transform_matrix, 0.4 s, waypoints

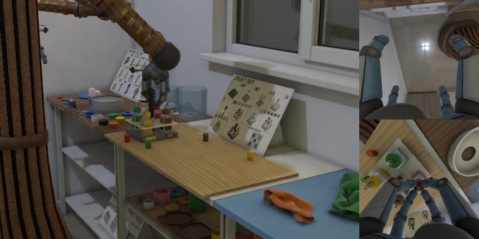R 551 89 155, 0 0 -100, 100 7 0, 24, tips 0 -22 179, 21 0 179, 0 22 179, -21 0 179. L 111 655 309, 0 0 -100, 66 -75 0, 195, tips 0 110 179, 110 0 179, 0 -110 179, -110 0 179. Base. Camera -548 -2062 698, 48 84 -25, 87 -49 0
right matrix: -0.066 0.998 0.002 0.551 0.998 0.066 -0.003 0.089 -0.003 0.002 -1.000 0.155; gripper: 0.024; thumb: 0.000 -0.022 0.179; index: 0.021 0.000 0.179; middle: 0.000 0.022 0.179; ring: -0.021 0.000 0.179
left matrix: 0.752 0.659 -0.002 0.111 0.659 -0.752 0.004 0.655 0.001 -0.004 -1.000 0.309; gripper: 0.195; thumb: 0.000 0.110 0.179; index: 0.110 0.000 0.179; middle: 0.000 -0.110 0.179; ring: -0.110 0.000 0.179
base: 0.000 0.000 0.000

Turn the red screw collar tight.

right matrix: -0.196 0.981 0.001 0.551 0.981 0.196 -0.004 0.089 -0.004 0.000 -1.000 0.148; thumb: 0.000 -0.021 0.179; index: 0.022 0.000 0.179; ring: -0.022 0.000 0.179
left matrix: 0.752 0.659 -0.001 0.111 0.659 -0.752 0.004 0.655 0.002 -0.004 -1.000 0.309
